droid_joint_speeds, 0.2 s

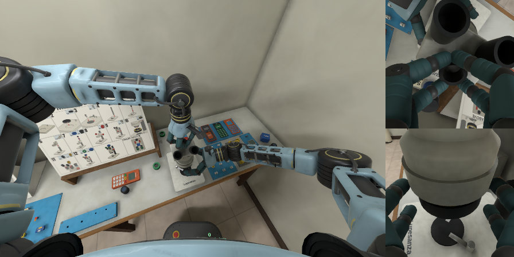R joints 59 40 -103 90 -10 37 146, 393 26 907, -10 96 -25, 99 12 4, 88, tips 19 -52 131, 19 52 131, -19 51 132, -19 -51 131. L joints 108 24 -104 108 -78 80 -141, 407 35 1054, 2 1 -100, -75 66 -1, 0, tips 20 8 126, 19 -5 126, -19 -9 127, -19 17 130. Torso joints 764. Base. Head 0 50. Camera 132 0 1460, 64 0 -77, 0 -100 0

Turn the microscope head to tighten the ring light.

[0.00, 0.00, 0.00, 0.00, 0.00, 0.00, 0.00, 0.21, 0.000, 0.000, 0.000, 0.000, 0.000, 0.000, 0.000, 0.000, 0.000, 0.000, 0.000, 0.000, -0.02, 0.02, 0.02, 0.01, 0.00, -0.01, -0.11, 1.00, 0.000, 0.000, 0.000, 0.000, 0.000, 0.000, 0.000, 0.000, 0.000, 0.000, 0.000, 0.000, 0.000, 0.000, 0.000, 0.00, 0.00, 0.00]
